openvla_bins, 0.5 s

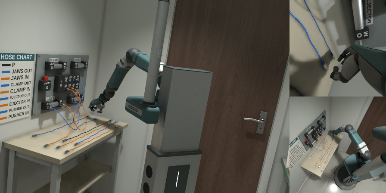R -357 115 2145, -1 77 64, -93 -25 28, 11, tips 17 28 106, 17 66 107, 6 44 74. Base. Camera 602, 15 -97 -18

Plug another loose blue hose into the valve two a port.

119 130 132 128 126 130 30 128 128 128 128 128 128 128 128 128 128 128 128
